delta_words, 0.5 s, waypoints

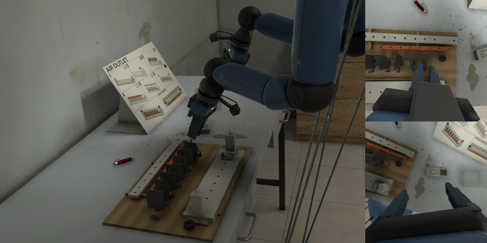R 101 428 1333, -39 91 15, -15 -23 96, 94. L -18 525 1135, -37 91 21, 49 0 87, 17. Base. Camera 645, -4 39 92, 99 10 0

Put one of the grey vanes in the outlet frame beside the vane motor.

R right 0 L down 42 cw 1 B500500500
